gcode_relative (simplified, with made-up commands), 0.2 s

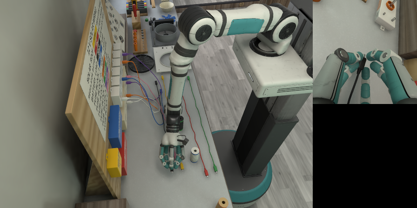R 505 314 94, 12 78 -62, 91 -34 -25, 23, tips 0 -19 147, 18 -6 147, 11 15 147, -10 17 147, -18 -8 147. Base. Camera 561 767 1059, -1 -65 -76, -100 8 -5

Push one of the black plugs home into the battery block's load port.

G91 G1 X-0.6 Y15.7 Z27.6 A0.0 B0.0 C0.0 S20.1
M100 (little) 0.5 1.2 -0.2
